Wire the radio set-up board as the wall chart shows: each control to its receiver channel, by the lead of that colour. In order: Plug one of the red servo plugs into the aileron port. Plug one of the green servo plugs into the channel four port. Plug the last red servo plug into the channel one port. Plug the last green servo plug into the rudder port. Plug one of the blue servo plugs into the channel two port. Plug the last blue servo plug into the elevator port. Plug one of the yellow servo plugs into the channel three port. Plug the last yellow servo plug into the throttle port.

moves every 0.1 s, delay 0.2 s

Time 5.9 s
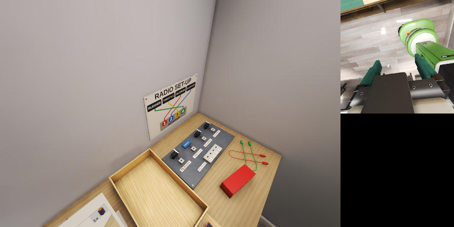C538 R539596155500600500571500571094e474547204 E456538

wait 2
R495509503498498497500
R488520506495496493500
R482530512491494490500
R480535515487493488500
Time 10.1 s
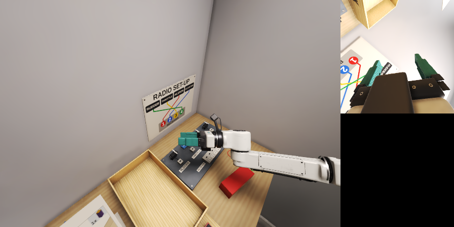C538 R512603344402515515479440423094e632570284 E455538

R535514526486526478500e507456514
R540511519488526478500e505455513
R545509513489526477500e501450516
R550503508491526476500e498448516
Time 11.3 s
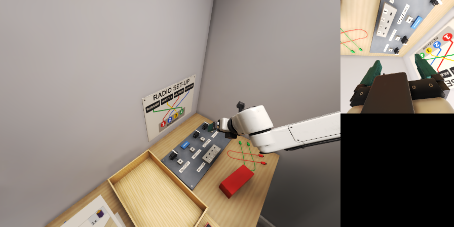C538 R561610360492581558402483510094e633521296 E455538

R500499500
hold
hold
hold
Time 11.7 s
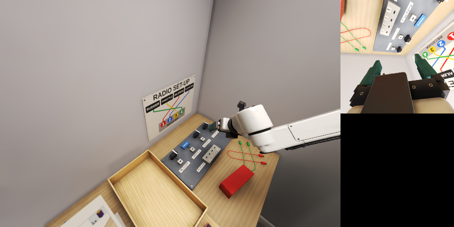C538 R562609360496582558402486512094e632520297 E455538

hold
hold
R499499500
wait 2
R507504499499505499500
R515509499499511499494
R523513498498519498500
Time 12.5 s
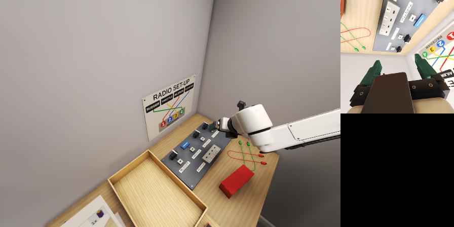C538 R562609360496582558402486513094e632520298 E455538

R529516497498525497476
R534519496498529496500
R538522494498533495462
R540522493499534494500
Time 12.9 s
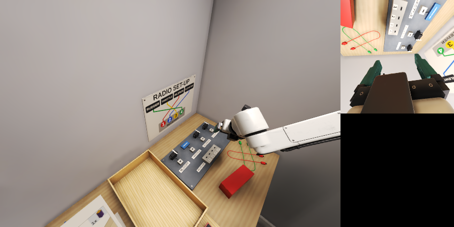C538 R570614359512583555408489537089e632524299 E455538

R541523493499534493465
R542523493500534491500
R542523492500533489479
R542524492501532487500
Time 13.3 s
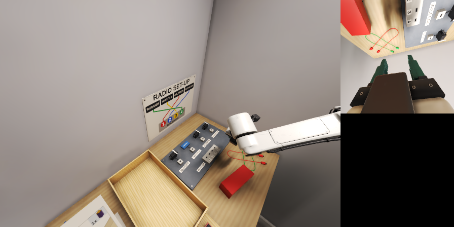C538 R589625357546581537440498580048e629537303 E455538

R542524492501532486500
R541525491502531484500
R539525491502529483500
R532523493502524484500
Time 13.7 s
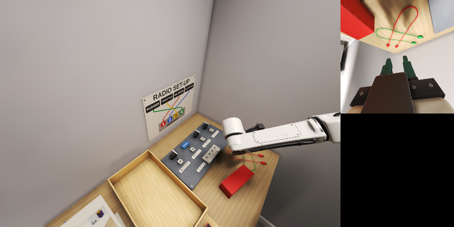C538 R605634354569571513478503597032e625547306 E455538

R525520495502518487500
R516517496501511492500
R509513498e493509503
R503508500
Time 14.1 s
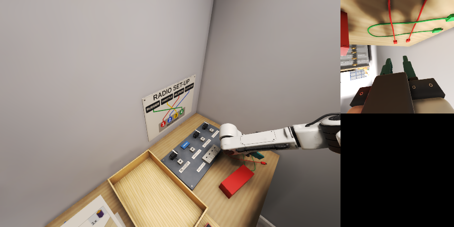C538 R619644351583554488514501599032e617560309 E455538

R501503501
hold
hold
hold
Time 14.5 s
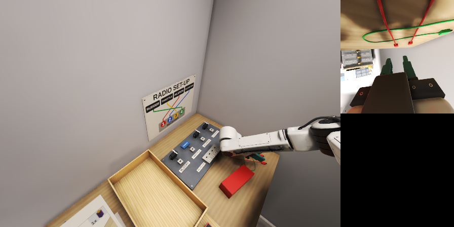C538 R621648351584552485518500598032e615563310 E455538

R500500500
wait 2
R507502499500500500497
R513505497500500500492
R519512496
R520518496501500500500
R515519498
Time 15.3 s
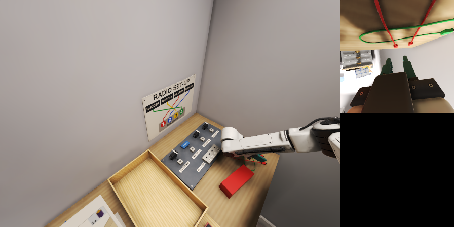C538 R624649350584552485518500598032e616563309 E455538

R507517499
R502512500
R500509499
R500505499
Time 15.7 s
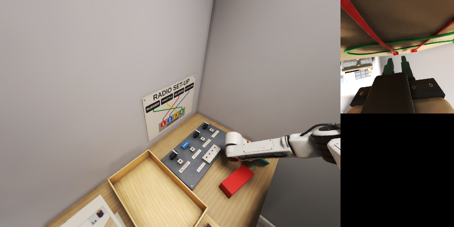C538 R630657349584552485518500598024e616567307 E455538

R500502500
hold
R500501500500500500476
hold
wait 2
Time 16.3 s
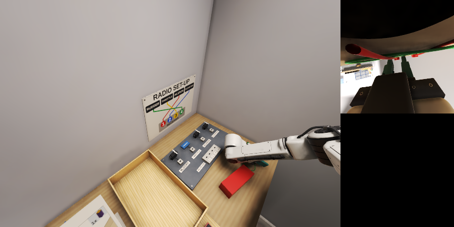C538 R630659349584552485518500598024e615569307 E455538

hold
hold
hold
hold
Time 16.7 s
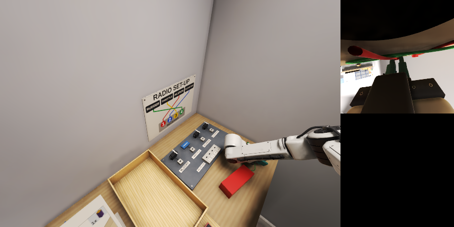C538 R630659349584552485518500598012e615569307 E455538

R497490502
R492480504502501503500
R481474510505504510500
R468476515509506518500e515478496
R456479520513508524500e514482494
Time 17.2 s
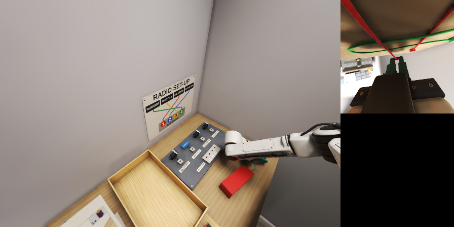C538 R626652351580558485520498598012e618564307 E455538

R448483524514510528500
R444487526515510530500
R442489527515510530500
R442490528516510530500e504511490
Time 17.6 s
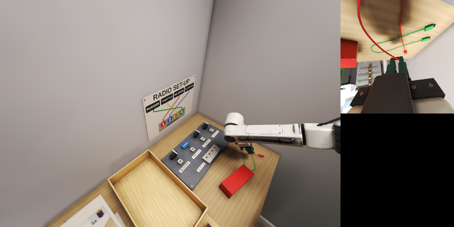C538 R605645361551586491535489593012e623560304 E455538

R441491529516510530500e502515489
R442493529516510531500e499522488
R441495529516510531500
R443498529516510530500
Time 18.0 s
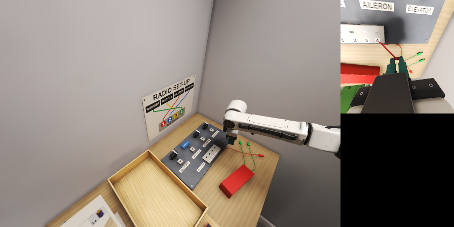C538 R581641372509599507553489584012e624566299 E455538

R445502528515509529500
R455508523513508524500
R467514517510506518500e486530488
R481516509506503510500
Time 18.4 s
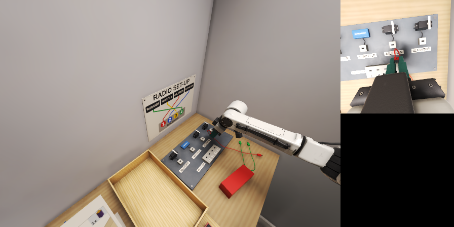C538 R560641383475593526566496575012e620577295 E455538

R492515504502501504500
R497510501
R499506500
hold
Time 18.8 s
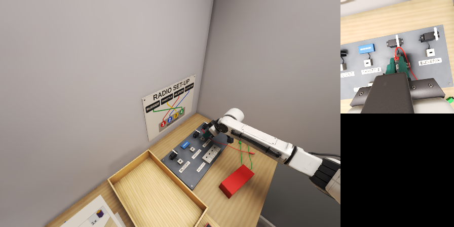C538 R553647386465588533569500573012e615586292 E455538

hold
hold
hold
hold
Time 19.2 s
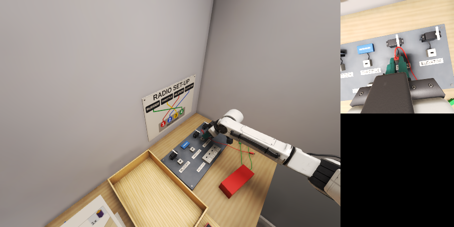C538 R553647386465588533569500573012e615587292 E455538

hold
hold
hold
hold
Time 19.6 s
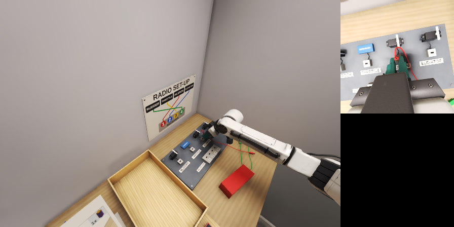C538 R553647386465588533569500573012e615587292 E455538

hold
hold
hold
hold
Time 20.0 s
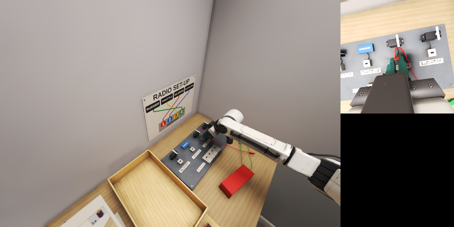C538 R553647386465588533569500573012e615587292 E455538

hold
hold
hold
hold
